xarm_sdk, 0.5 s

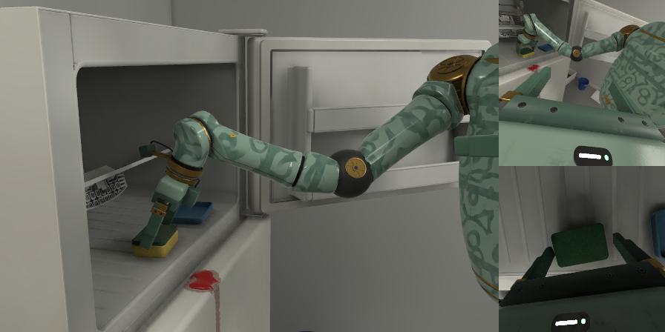R 608 -442 38, 33 -26 -91, -60 -80 1, 110. L 384 115 277, -28 -94 -19, -96 27 4, 110. Camera 880 424 365, -47 -85 -22, -88 48 0
right.set_servo_cartesian([607.9, -441.9, 38.0, 179.5, -24.6, -36.7])
right.set_gripper_position(850)
left.set_servo_cartesian([383.5, 115.3, 276.7, 166.7, -78.9, -92.7])
left.set_gripper_position(850)

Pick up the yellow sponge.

right.set_servo_cartesian([612.5, -443.3, 26.5, 179.6, -25.1, -36.4])
left.set_servo_cartesian([383.5, 115.5, 276.6, 166.8, -78.9, -92.9])
